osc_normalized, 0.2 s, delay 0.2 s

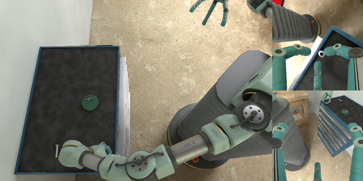R 411 -89 267, -21 84 -50, 92 0 -39, 142, tips 0 -82 147, 71 41 147, -71 41 147. L 306 615 21, -40 -37 -84, -28 92 -27, 34, tips 0 25 133, 22 -12 132, -22 -12 133. Camera 189 565 980, 27 -25 -93, -71 -70 -1

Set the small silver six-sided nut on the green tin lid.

[0.000, 0.000, 0.000, 0.000, 0.000, 0.000, -1.00, 0.000, 0.000, 0.000, 0.000, 0.000, 0.000, 0.000, 0.000, 0.000, -0.002, -0.008, -0.030, 0.000, 0.000, 0.000, 0.52, 0.000, 0.000, 0.000, 0.000, 0.000, 0.000, 0.000, 0.000, 0.000]
